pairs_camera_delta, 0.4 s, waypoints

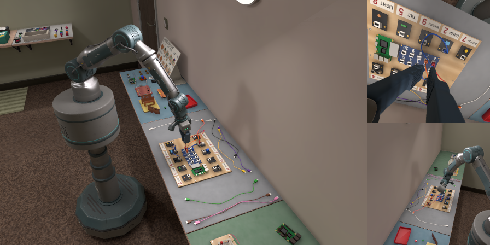R 9 90 1496, 14 75 65, -41 -55 73, 13. Base. Camera 1063, -3 -81 -58

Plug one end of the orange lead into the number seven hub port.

position x=+6 y=+27 z=+22 rotation rx=-4.3 ry=-0.7 rz=+7.0 | base forward=+0 left=+0 turn_left=+0.0
